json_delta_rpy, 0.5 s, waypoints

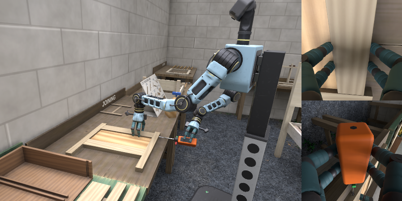R 230 176 792, -3 82 -57, -20 56 81, 34, tips 18 -23 129, 19 27 131, -19 28 131, -19 -23 129. L 516 288 804, -2 8 -100, 32 -94 -8, 52, tips 19 33 130, 19 -36 131, -19 -36 131, -19 33 131. Base. Camera -151 1181 1376, 52 -80 -31, -83 -56 4

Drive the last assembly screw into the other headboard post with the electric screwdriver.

{"right": {"position": {"x": 7.1, "y": 3.0, "z": 2.1}, "rotation": {"roll": 0.8, "pitch": 0.4, "yaw": -0.5}, "grip": 0.17, "thumb": {"thumb_x": 0.0, "thumb_y": 38.3, "thumb_z": -22.6}, "index": {"index_x": 1.0, "index_y": -56.1, "index_z": -45.1}, "middle": {"middle_x": 1.0, "middle_y": -56.2, "middle_z": -46.0}, "ring": {"ring_x": 1.0, "ring_y": 50.8, "ring_z": -39.9}}, "left": {"position": {"x": -4.1, "y": -1.2, "z": -3.7}, "rotation": {"roll": -1.6, "pitch": -0.5, "yaw": 0.0}, "grip": 0.34, "thumb": {"thumb_x": 0.0, "thumb_y": -43.0, "thumb_z": -20.0}, "index": {"index_x": 0.0, "index_y": 61.0, "index_z": -41.0}, "middle": {"middle_x": 0.0, "middle_y": 60.9, "middle_z": -39.9}, "ring": {"ring_x": 0.0, "ring_y": -58.5, "ring_z": -40.8}}, "base": {"forward": -0.1, "left": -0.1, "turn_left": 0.0}}
